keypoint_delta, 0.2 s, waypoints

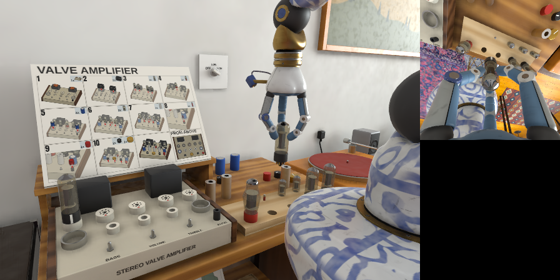R 168 136 602, 0 100 1, 94 0 34, 24, tips 0 -18 146, 17 11 146, -18 11 146. Base. Camera 1151, 0 25 97, 100 -1 0

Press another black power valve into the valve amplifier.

R453494487517500494478501501t500525486i469482478m530483479 B500500500
